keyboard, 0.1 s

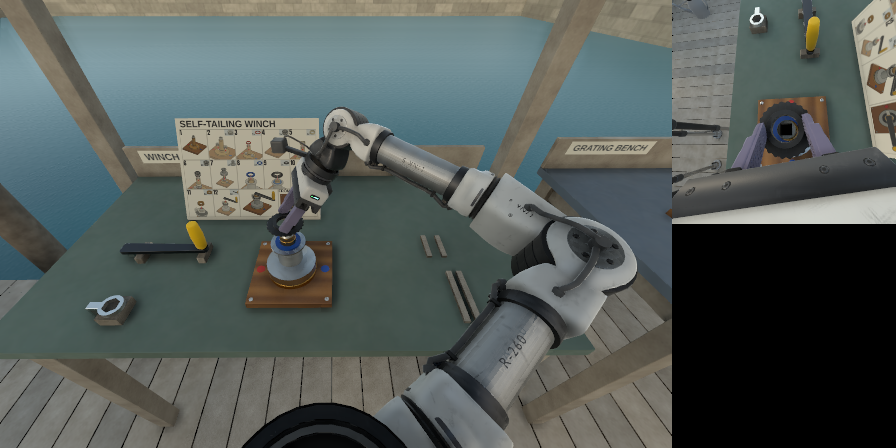R -108 378 432, -57 82 -10, -18 0 98, 50. Base. Camera 571, 0 68 74, 100 0 0

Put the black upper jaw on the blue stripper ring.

> x10
